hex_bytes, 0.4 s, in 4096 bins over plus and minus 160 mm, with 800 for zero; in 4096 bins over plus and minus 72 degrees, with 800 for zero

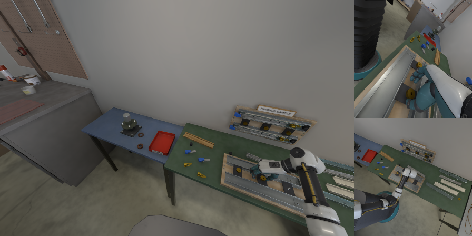R 447 656 284, 0 100 0, -92 0 38, 48, tips 10 15 124, 24 77 125, 7 77 125, -10 41 67, -21 39 60. Base. Camera 698, 0 64 77, 100 0 0

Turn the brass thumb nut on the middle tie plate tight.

81694D7F88008008009C8834807801800800800800800800800800800800800800800800800
